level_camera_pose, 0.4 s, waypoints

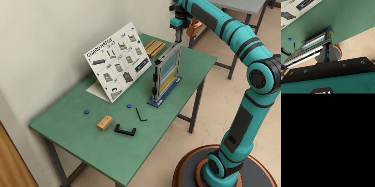R 201 691 1164, 0 100 0, 73 0 68, 9. Camera 977, 0 68 73, 100 0 0
R550673541500600500573500568009

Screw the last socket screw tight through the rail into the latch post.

R550673541500600500523500597019
